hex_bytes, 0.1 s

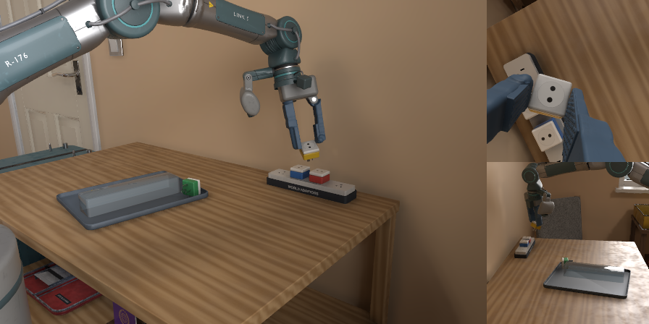R 125 236 944, 17 96 -23, -98 15 -11, 37. Base. Camera 1152, -1 28 96, 100 2 0

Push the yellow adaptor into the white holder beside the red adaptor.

82B77D8378648856A0B24800800800
